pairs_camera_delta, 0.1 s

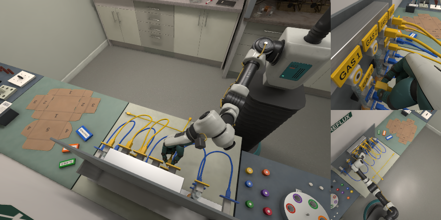R 18 200 577, -16 91 37, -94 -26 24, 2, tips 16 36 124, 17 60 125, 7 45 62, -10 43 55, -22 42 51. Base. Camera 1679, -4 -57 -82

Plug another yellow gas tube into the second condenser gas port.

position x=+0 y=+2 z=-4 rotation rx=-0.3 ry=-1.7 rz=-1.8 grip=-2 thumb thumb_x=+3 thumb_y=+25 thumb_z=-11 index index_x=+4 index_y=-28 index_z=-13 middle middle_x=+0 middle_y=+0 middle_z=+0 ring ring_x=+0 ring_y=+0 ring_z=+0 little little_x=+1 little_y=+0 little_z=+0 | base forward=+0 left=+0 turn_left=+0.0
